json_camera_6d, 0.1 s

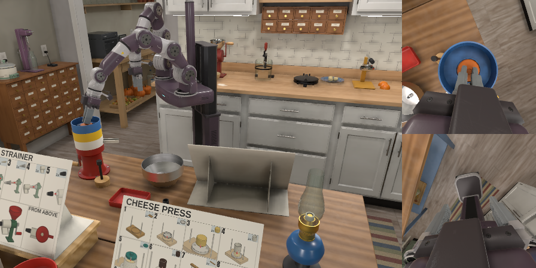R -376 -281 1853, 2 91 40, -42 -36 83, 94. L -543 -64 1474, -32 93 17, -58 -33 74, 13. Base. Camera 1588, -1 -91 -40
{"right": {"position": [-0.376, -0.281, 1.853], "rotation": [-0.908, 0.182, -0.377, -0.418, -0.361, 0.833], "gripper": 0.094}, "left": {"position": [-0.543, -0.064, 1.474], "rotation": [-0.748, -0.136, -0.649, -0.583, -0.332, 0.741], "gripper": 0.013}, "base": [0.000, 0.000, 0.000]}

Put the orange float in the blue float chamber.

{"right": {"position": [-0.376, -0.281, 1.853], "rotation": [-0.908, 0.182, -0.377, -0.418, -0.362, 0.833], "gripper": 0.094}, "left": {"position": [-0.542, -0.063, 1.475], "rotation": [-0.749, -0.135, -0.649, -0.583, -0.333, 0.741], "gripper": 0.029}, "base": [0.000, 0.000, 0.000]}
